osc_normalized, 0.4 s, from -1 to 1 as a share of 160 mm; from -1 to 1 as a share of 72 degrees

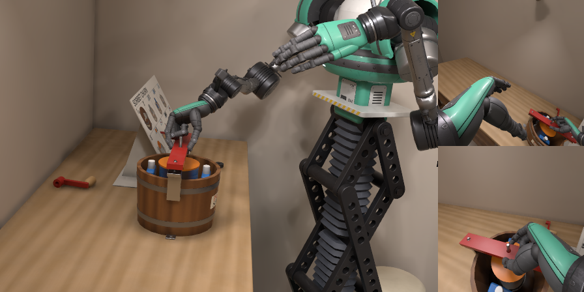R 571 101 205, 24 57 -78, 93 -38 1, 19, tips 15 23 124, 14 70 125, 7 45 62, -10 43 56, -22 42 51. L 439 411 487, 36 -68 -63, -91 -42 -6, 96, tips 15 12 123, 21 -106 124, 4 -106 125, -13 -107 122, -28 -104 102. Base. Camera 1021 1459 645, -36 -89 -29, -93 35 8

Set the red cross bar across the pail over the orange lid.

[-0.001, 0.001, -0.055, 0.000, 0.000, 0.000, 0.92, 0.000, 0.000, 0.000, 0.000, 0.000, 0.000, 0.000, 0.000, 0.000, 0.000, 0.000, 0.000, 0.000, 0.000, 0.000, 0.000, 0.000, 0.000, 0.000, 0.000, 0.000, -1.00, 0.000, 0.000, 0.000, 0.000, 0.000, 0.000, 0.000, 0.000, 0.000, 0.000, 0.000, 0.000, 0.000, 0.000, 0.000, 0.000, 0.000, 0.000]
